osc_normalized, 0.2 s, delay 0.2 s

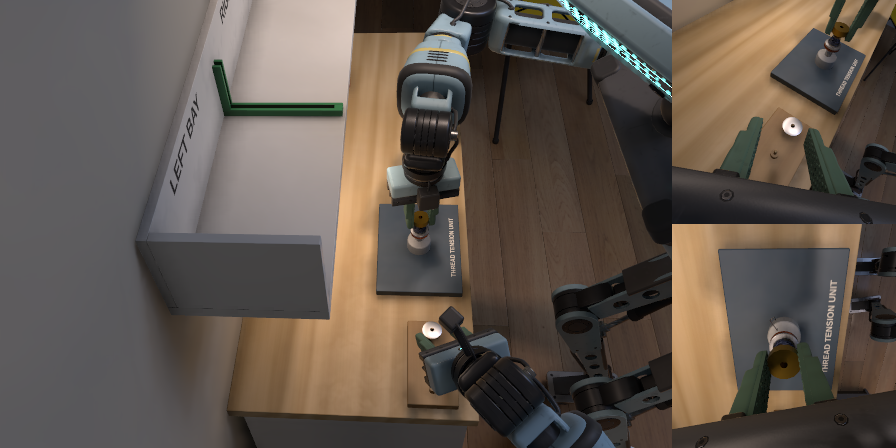R 495 -33 95, 0 -1 -100, -99 -16 0, 27. L 486 208 117, 27 -74 -62, -94 -34 -1, 42. Base. Camera 582 700 1020, 5 -62 -78, -100 -1 -6

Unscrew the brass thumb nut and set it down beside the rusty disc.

[0.000, 0.000, 0.000, 0.003, 0.002, 0.657, 1.00, 0.000, 0.000, 0.000, 0.000, 0.000, 0.000, 0.23, 0.000, 0.000, 0.000]
